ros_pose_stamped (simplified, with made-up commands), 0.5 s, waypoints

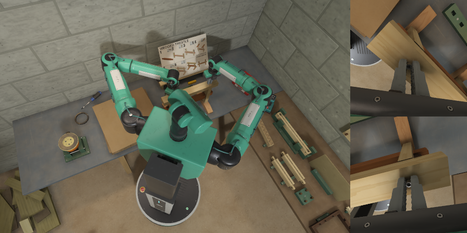R 665 -25 273, -1 -1 -100, 66 -75 0, 9. L 447 179 273, 0 0 -100, 99 -13 0, 9. Base. Camera -337 -91 1527, 45 13 -88, 37 -93 5
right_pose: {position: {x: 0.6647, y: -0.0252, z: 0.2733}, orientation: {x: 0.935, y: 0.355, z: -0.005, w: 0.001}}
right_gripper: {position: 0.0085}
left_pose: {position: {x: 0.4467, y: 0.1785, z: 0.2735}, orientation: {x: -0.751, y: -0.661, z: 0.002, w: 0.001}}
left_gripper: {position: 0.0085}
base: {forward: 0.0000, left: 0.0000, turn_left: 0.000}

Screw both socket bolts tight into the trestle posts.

right_pose: {position: {x: 0.6650, y: -0.0253, z: 0.2733}, orientation: {x: 0.998, y: -0.064, z: -0.003, w: -0.001}}
right_gripper: {position: 0.0003}
left_pose: {position: {x: 0.4472, y: 0.1782, z: 0.2736}, orientation: {x: -0.957, y: -0.291, z: 0.001, w: 0.000}}
left_gripper: {position: 0.0000}
base: {forward: 0.0001, left: -0.0002, turn_left: 0.000}
